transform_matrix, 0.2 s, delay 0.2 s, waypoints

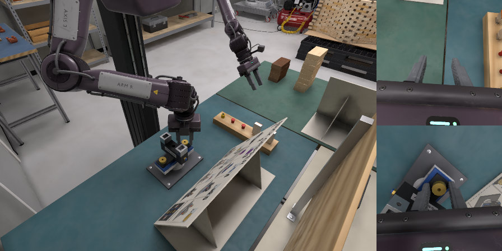R 329 -204 886, -1 0 -100, 84 54 -1, 34. L 454 239 936, 63 -14 -77, -20 -98 1, 46. Base. Camera 620 -633 1455, -39 61 -68, 85 53 -2
right matrix: -0.545 0.839 -0.005 0.329 0.839 0.545 -0.004 -0.204 0.000 -0.006 -1.000 0.886; gripper: 0.034
left matrix: 0.751 -0.205 0.628 0.454 -0.154 -0.979 -0.135 0.239 0.642 0.005 -0.766 0.936; gripper: 0.046
base: 0.000 0.000 0.000

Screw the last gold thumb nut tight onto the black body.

right matrix: -0.695 0.719 -0.005 0.329 0.719 0.695 -0.005 -0.204 0.000 -0.007 -1.000 0.886
left matrix: 0.751 -0.205 0.628 0.454 -0.155 -0.979 -0.135 0.239 0.642 0.004 -0.767 0.936
base: 0.000 -0.001 0.000
